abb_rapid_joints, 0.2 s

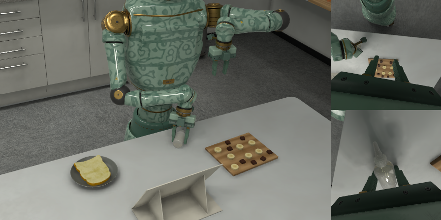R joints 39 8 -64 96 145 132 -132, 424 -42 15, 26 -18 -95, 56 83 0, 44. L joints 110 46 -90 134 137 -110 124, 341 160 289, 0 0 -100, 0 100 0, 40. Torso joints 313. Base. Camera 1805 -694 1176, -77 32 -55, 35 94 6
T_ROB_R: MoveAbsJ [38.7,8.5,-63.7,96.1,144.5,131.9,-131.9], vmax, fine, tool0;
T_ROB_R: g_MoveTo 44.3;
T_ROB_L: MoveAbsJ [109.5,46.2,-89.7,134.2,137.4,-110.4,123.9], vmax, fine, tool0;
T_ROB_L: g_MoveTo 40.3;
Set_torso [312.6];
Set_base [0.0,0.0,0.0];

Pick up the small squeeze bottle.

T_ROB_R: MoveAbsJ [41.2,9.8,-65.8,100.9,141.5,137.1,-130.9], vmax, fine, tool0;
T_ROB_R: g_MoveTo 43.0;
T_ROB_L: MoveAbsJ [109.6,46.2,-89.7,134.3,137.5,-110.4,124.0], vmax, fine, tool0;
Set_base [0.2,0.0,0.0];
